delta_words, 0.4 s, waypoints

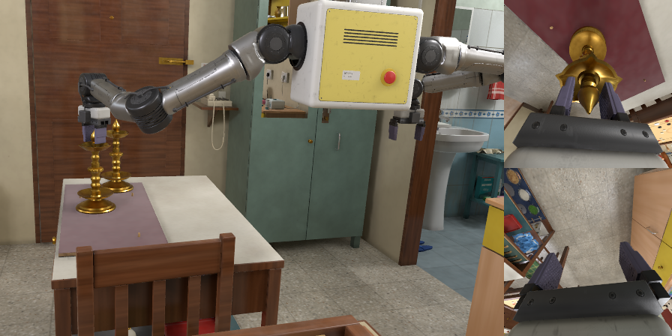R 575 271 1755, 0 100 0, 97 0 25, 94. L -491 311 1567, 0 100 0, 85 0 -53, 42. Base. Camera 560, 1 23 97, 100 -6 0

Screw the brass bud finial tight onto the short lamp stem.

L right 0 ccw 3 close 20 B500500500
